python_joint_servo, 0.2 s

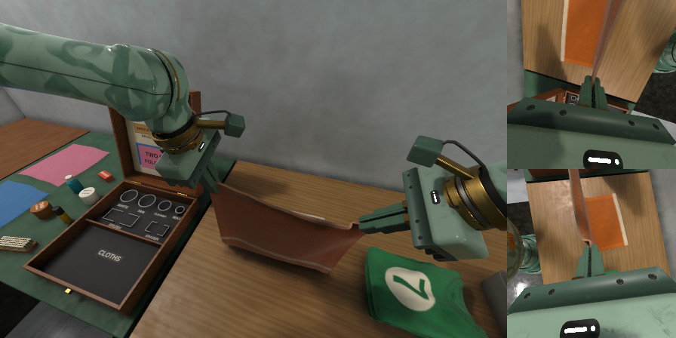R joints 58 32 -29 133 127 -131 31, 394 -96 309, 19 53 -83, 98 0 22, 3. L joints 143 52 -123 132 125 -74 2, 399 181 311, 22 -17 -96, -97 -1 -22, 3. Torso joints 326. Base. Head 17 40. Camera 152 25 591, 73 23 -64, 29 -96 0
right.servo_j([1.006, 0.554, -0.510, 2.313, 2.216, -2.287, 0.546])
right.gripper.move(0.003)
left.servo_j([2.503, 0.904, -2.155, 2.299, 2.180, -1.290, 0.038])
left.gripper.move(0.003)
torso.move(0.326)
base.move(0.000, 0.000, 0.000)
head.move(0.299, 0.701)

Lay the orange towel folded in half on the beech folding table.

right.servo_j([0.951, 0.558, -0.519, 2.329, 2.191, -2.271, 0.537])
right.gripper.move(0.000)
left.servo_j([2.465, 0.917, -2.171, 2.317, 2.164, -1.277, 0.038])
